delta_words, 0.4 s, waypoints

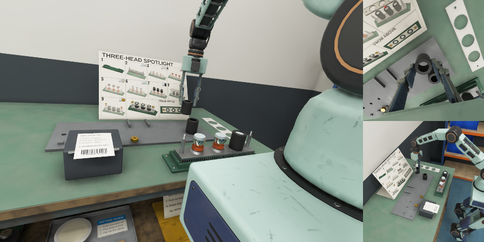R 54 169 766, 0 100 0, 99 0 10, 46. Base. Camera 291, 5 33 94, 99 -15 0

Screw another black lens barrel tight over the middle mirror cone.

R right 14 up 45 near 37 ccw 27 close 8 B500500500
